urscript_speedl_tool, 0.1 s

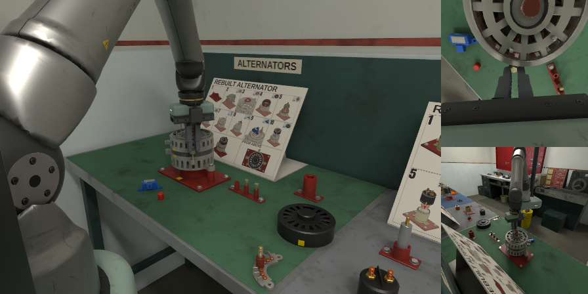R -78 277 821, 0 100 0, 93 0 37, 9. Base. Camera 404, 0 32 95, 100 1 0

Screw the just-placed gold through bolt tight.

speedl(in_tool([-0.004, -0.012, 0.000, -0.01, 0.00, 2.24]), a=5)
rq_move(241)
set_base([0.000, 0.000, 0.00])
